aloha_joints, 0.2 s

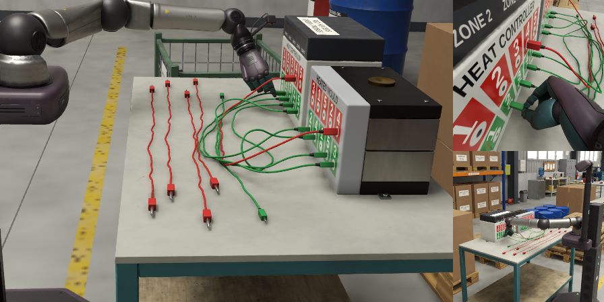R joints -56 87 -84 51 50 66 117, 722 240 54, 51 14 -85, -1 -99 -17, 0, tips 15 39 123, 16 55 125, 6 45 63, -10 43 56, -22 41 51. Torso joints 680. Base. Camera 357 -1602 574, 12 93 -36, 99 -11 5
[-0.979, 1.522, -1.461, 0.893, 0.870, 1.160, 2.043, 0.00, 0.015, 0.039, 0.123, 0.016, 0.055, 0.125, 0.006, 0.045, 0.063, -0.010, 0.043, 0.056, -0.022, 0.041, 0.051, 0.680, 0.000, 0.000, 0.000]

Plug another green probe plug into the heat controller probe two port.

[-0.976, 1.523, -1.462, 0.892, 0.869, 1.156, 2.040, 0.00, 0.016, 0.035, 0.123, 0.016, 0.059, 0.124, 0.006, 0.045, 0.069, -0.010, 0.041, 0.061, -0.021, 0.039, 0.056, 0.680, 0.000, 0.000, 0.000]
